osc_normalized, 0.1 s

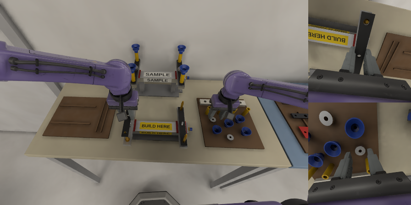R 461 -301 907, 0 0 -100, 9 100 0, 38. L 430 82 988, 0 0 -100, 9 100 0, 23. Base. Camera 125 -4 1463, 61 -3 -79, -5 -100 0

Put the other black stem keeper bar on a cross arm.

[0.000, 0.000, 0.000, 0.000, 0.000, 0.000, 0.20, -0.002, 0.002, -0.003, 0.000, 0.000, 0.000, 1.00, 0.000, 0.000, 0.000]
